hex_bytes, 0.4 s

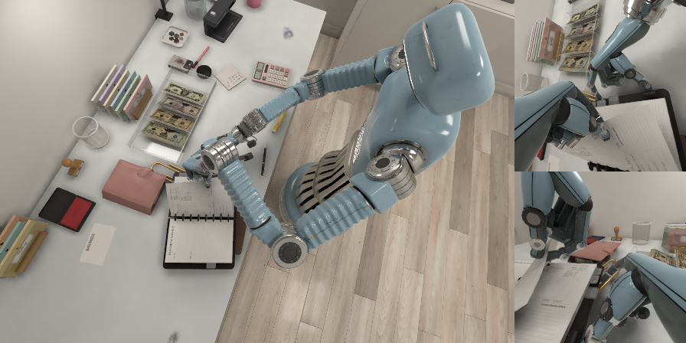R -92 915 311, 1 73 -68, -100 1 -1, 73, tips 16 23 127, 15 156 127, 7 69 82, -10 63 72, -21 61 63. L -92 826 238, 10 80 -60, 55 -54 -63, 0, tips 18 -80 126, 18 -94 127, 7 -74 69, -10 -64 58, -22 -63 51. Camera 1700, 9 94 32, 100 -9 0

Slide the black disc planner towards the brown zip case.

89F7B78887AE8108655A57FC7F37F380080080080080080080080080080080080079A81E7AD800800800FFA800800800800800800800800800800800800800800800
